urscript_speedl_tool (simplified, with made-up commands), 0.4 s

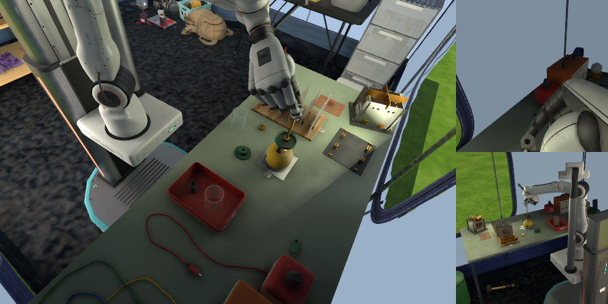R 222 427 484, 61 78 -15, -21 -1 -98, 7, tips 21 47 176, 22 87 178, 9 63 92, -14 60 81, -31 59 74. Base. Camera 684, 6 80 60, 100 -7 0

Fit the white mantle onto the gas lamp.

speedl(in_tool([-0.087, -0.002, 0.108, 0.00, 0.00, 0.00]), a=5)
rq_move(255)
set_thumb([0.000, 0.000, 0.000])
set_index([0.000, 0.000, 0.000])
set_middle([0.000, 0.000, 0.000])
set_ring([0.000, 0.000, 0.000])
set_little([0.000, 0.000, 0.000])
set_base([0.000, 0.000, 0.000])
